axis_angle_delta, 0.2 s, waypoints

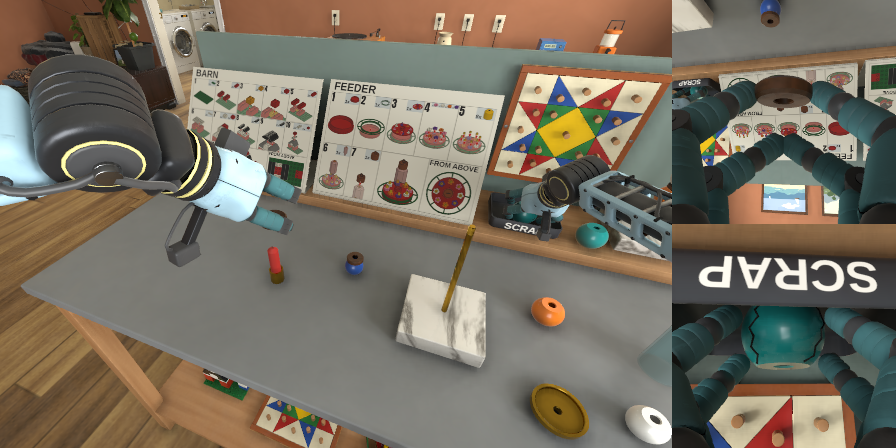R 647 -583 69, 59 -31 -74, 46 89 0, 50, tips 19 -33 130, 19 33 131, -19 32 131, -19 -32 131. L 488 -10 268, 51 -49 -71, 69 72 0, 29, tips 19 22 130, 19 -23 131, -19 -6 125, -19 6 125. Base. Head -11 38. Camera 139 -19 504, 77 -16 -62, -20 -98 0

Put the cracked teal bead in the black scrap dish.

right position: -3.3 0.9 3.5; rotation: 0.67 0.48 0.56 0.1; gripper: 6.0; thumb: -0.1 -0.4 0.1; index: 0.0 0.4 0.0; middle: 0.0 0.5 0.0; ring: 0.0 -0.4 0.0
left position: -0.1 0.0 0.0; gripper: 1.4; thumb: 0.0 -1.9 -0.7; index: 0.0 3.1 -1.3; middle: 0.0 1.1 -0.6; ring: 0.0 -1.1 -0.6
base: 0.0 0.0 0.0
